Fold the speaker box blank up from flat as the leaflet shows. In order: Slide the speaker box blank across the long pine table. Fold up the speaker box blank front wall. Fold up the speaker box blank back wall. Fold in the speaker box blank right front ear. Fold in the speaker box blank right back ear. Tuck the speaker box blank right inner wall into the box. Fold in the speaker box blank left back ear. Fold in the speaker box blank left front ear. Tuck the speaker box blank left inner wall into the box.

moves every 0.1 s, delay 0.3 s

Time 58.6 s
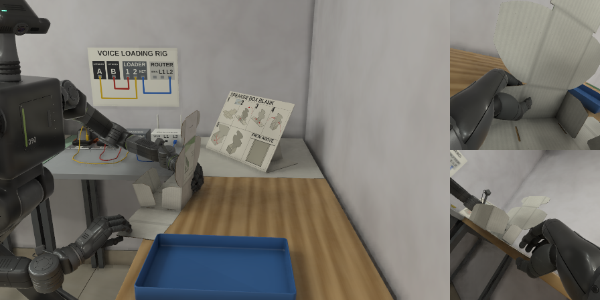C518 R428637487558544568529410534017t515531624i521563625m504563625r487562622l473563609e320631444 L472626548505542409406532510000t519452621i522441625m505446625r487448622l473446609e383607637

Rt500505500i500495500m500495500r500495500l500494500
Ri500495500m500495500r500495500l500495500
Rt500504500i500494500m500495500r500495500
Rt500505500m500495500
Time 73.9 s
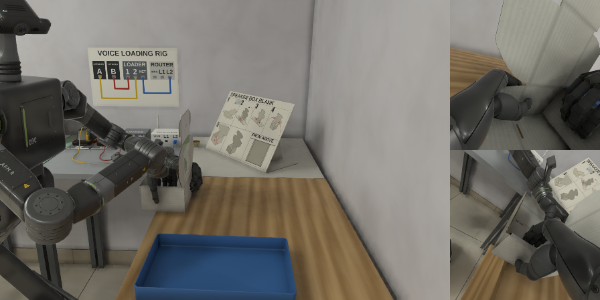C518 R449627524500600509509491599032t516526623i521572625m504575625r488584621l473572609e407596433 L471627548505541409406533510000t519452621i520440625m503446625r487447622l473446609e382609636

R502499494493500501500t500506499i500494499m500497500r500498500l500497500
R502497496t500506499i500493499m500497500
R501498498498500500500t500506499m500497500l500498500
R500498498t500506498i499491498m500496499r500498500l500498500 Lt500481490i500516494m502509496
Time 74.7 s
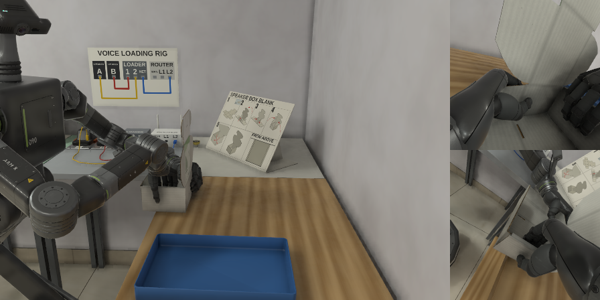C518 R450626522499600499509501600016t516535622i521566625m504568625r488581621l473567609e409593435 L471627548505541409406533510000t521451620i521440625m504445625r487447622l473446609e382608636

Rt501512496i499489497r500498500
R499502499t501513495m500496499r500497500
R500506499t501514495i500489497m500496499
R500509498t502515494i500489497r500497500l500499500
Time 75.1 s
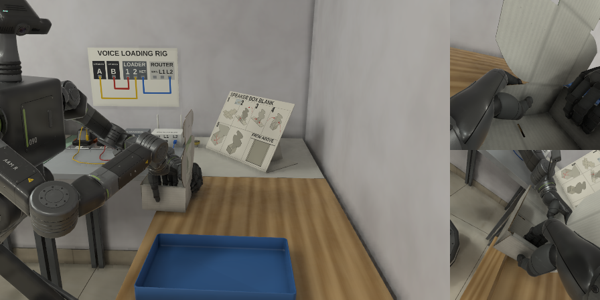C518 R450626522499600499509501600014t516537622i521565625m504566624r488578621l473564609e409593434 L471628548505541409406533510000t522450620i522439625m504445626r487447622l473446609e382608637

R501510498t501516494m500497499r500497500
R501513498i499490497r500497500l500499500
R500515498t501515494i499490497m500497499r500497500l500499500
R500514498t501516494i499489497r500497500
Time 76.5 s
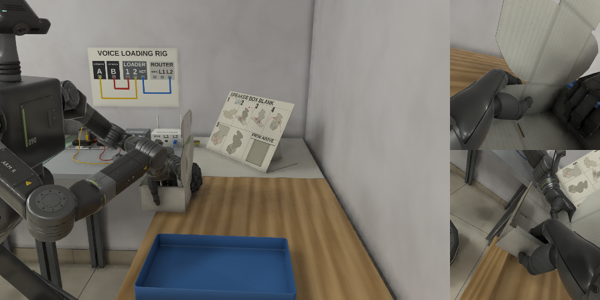C518 R449630521500600500509500600003t516542621i521560624m504561624r488566621l473562609e408595434 L470628548505542409406533510000t522450620i521438626m505443626r487447622l473446609e382608637

L502497508501500504500t498511502i500494499m500492499r500492499l501493500
L506493518502500506500t496520504i500488499m500488499r500486500l500486500
Rr500498499 L509490526503500508500t495525503i500483499m500483499r501484500l499485500
L510490529503500509500t496525502i500484500m500483500r501483500l498481500
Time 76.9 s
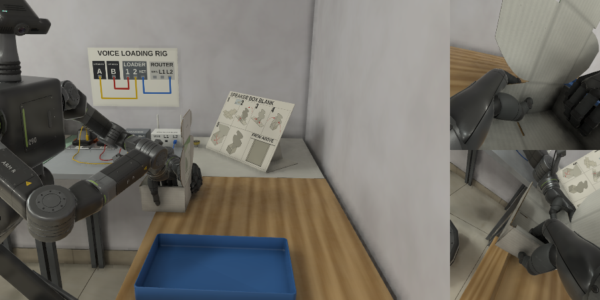C518 R449630521500600500509500600003t516542621i521560624m504561624r488564621l473562609e408595434 L470628548504543410406531510000t522452620i521436626m504441627r487446622l473444609e382607637

L509491529503500509500t497517501i500491500m500489500l499485500
L509491529504499509500i500498500r500490500l500491499
L510490528504499509500t499504500i500503500l501497499
L511490527504500509500
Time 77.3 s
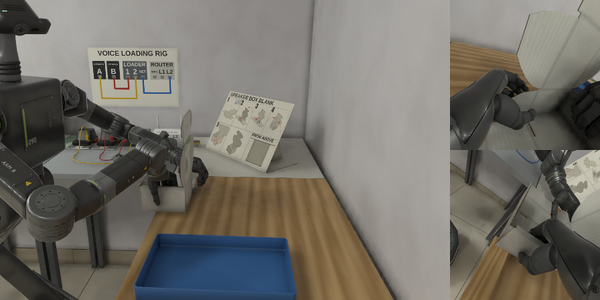C518 R449630521500600500509500600003t516542621i521560624m504561624r488562620l473562609e408595434 L472625557500546411403521511041t517478624i521419625m504424625r488428622l472426610e385597644

L519492519506499509500l500499500
L532495506510497508500
L535496498511496506500e532486490
L522498496
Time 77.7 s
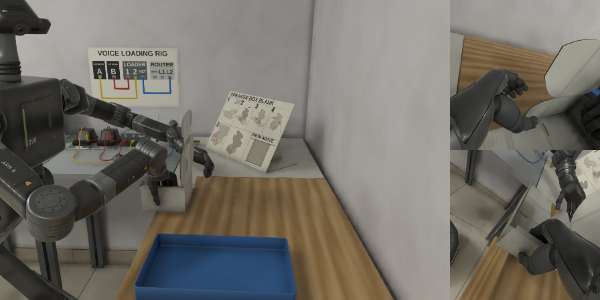C518 R449630521500600500509500600003t516542621i521560624m504561624r488562620l473562609e408595434 L476621569495550413401508511054t515487625i521418625m504418625r488418622l473417609e387587648

hold
hold
hold
L499508489
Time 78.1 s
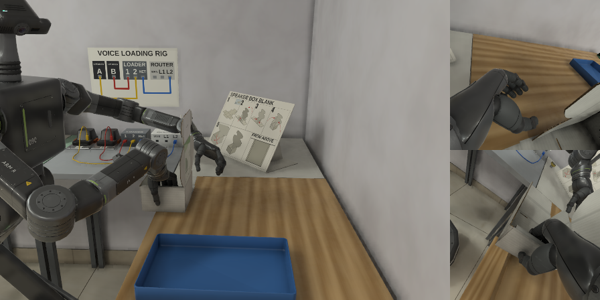C518 R449630521500600500509500600003t516542621i521560624m504561624r488562620l473562609e408595434 L487620570493559419400499508054t515488624i521419625m504418625r488418622l473416609e397582645

L496516479
L487517478495500501500
L478511486489500501500m500501500r500501500l500501500
L470506489483500501500
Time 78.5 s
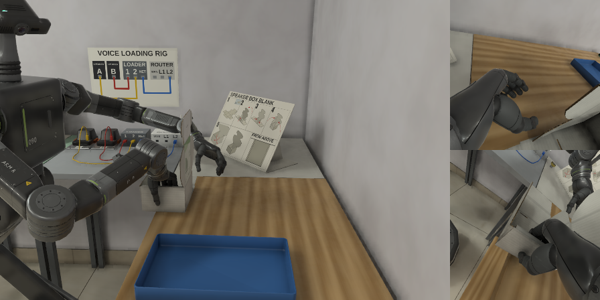C518 R449630521500600500509500600003t516542621i521560624m504561624r488562620l473562609e408595434 L487621569493559420400499508054t515488624i521419625m504418625r488418622l473416609e397583645

L467502487480500501500t500497500i500503500m500503500r500503500l500503500
L471501480481500502500t500496500m500501500
L477500474484500501500t500492499i499505500m500502499r500505500l500504500
L487500469489500501500t501488498i499507499m500504499
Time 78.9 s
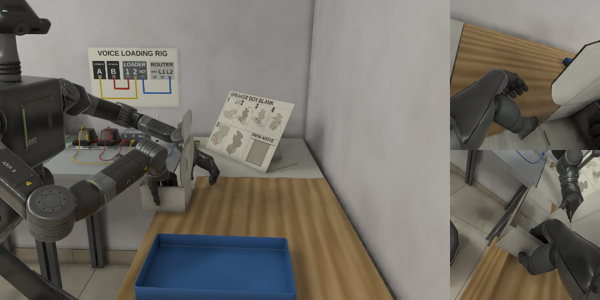C518 R449630521500600500509500600003t516542621i521560624m504561624r488562620l473562609e408595434 L479626562493548413400499508053t515487624i521419625m504419625r488418622l473417609e392589645

L495500469t501493499i500505500r500505500l500505500
L500500476t501492499i500505500m500505500
L502500485t500497500r500506500l500506500
L503500490500500500500t500499500r500505500l500505500
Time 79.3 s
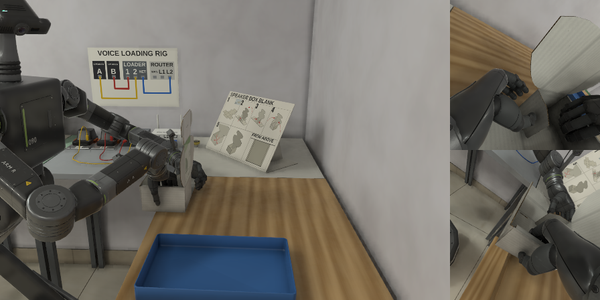C518 R449630521500600500509500600003t516542621i521560624m504561624r488562620l473562609e408595434 L469626553492528404400499508040t515478623i521424625m505422625r488423622l473421609e385600642

L503500492t500500501i500502500m500503500r500505500l500505500
L502500494t500499500i500502500r500504500l500504500e505499498
L502500495500500500500i500502500e504498499
L501500496t500497500i500502500m500502500r500502500l500503500e504498499
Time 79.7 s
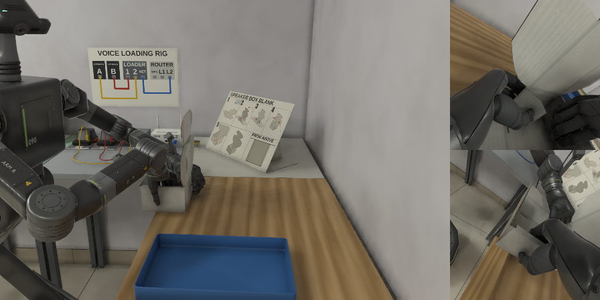C518 R449630521500600500509500600003t516542621i521560624m504561624r488562620l473562609e408595434 L469625545492527404400499508029t515472623i521429625m505427625r488429622l473427609e388601640

L501500496i500502500r500502500
L501500497i500502500m499502500
L501500497t500498500i500502500m499502500r500502500l500502500
L501500497t500497500i500502500m500503500r500502500l500502500
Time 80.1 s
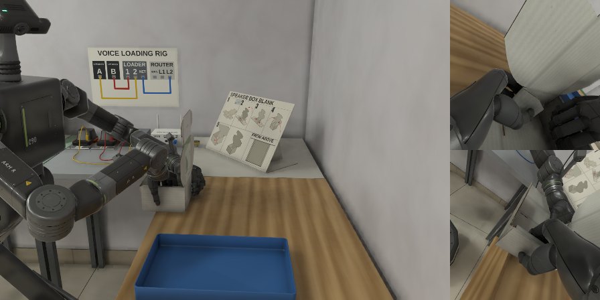C518 R449630521500600500509500600003t516542621i521560624m504561624r488562620l473562609e408595434 L470625543492526404400499508026t515471623i521432625m505429625r488433622l473431609e390601639

L501499496t500496499i500503499r500502500l500502500
Lt500495499i500504499m500503500r500502500l500502500
L501500499r500502500l500502500
L500500504t501495499i500503500m500502500
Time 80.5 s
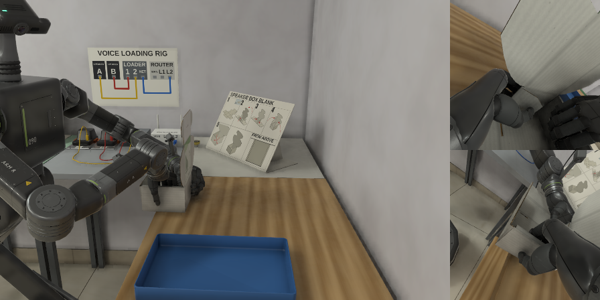C518 R449630521500600500509500600003t516542621i521560624m504561624r488562620l473562609e408595434 L470626542492526404400499508021t515469623i521434625m504432625r488436622l473434609e391601639

L499500508t500507502i500497502m500500501r500497500l500497500
L499500510t500509502i500497501
L499500511t500512502i500495501m500497501r500494500l500494500
L501499517501500500500t500515501i500491500m500492500r500491500l500491500
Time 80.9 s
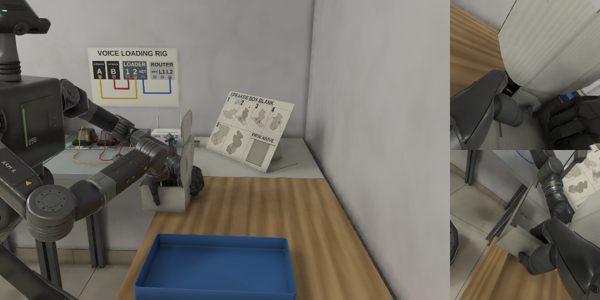C518 R449630521500600500509500600003t516542621i521560624m504561624r488562620l473562609e408595434 L470625542492526404400499508013t515465623i521438624m504435625r488438622l473436609e391601639

L504498525t500515500i500489500m500488500r500490500l500489500
L506498532502500500500t500507500r500491500l500491500
L506498533503500500500t500501500m500495500
L505498522t500498500
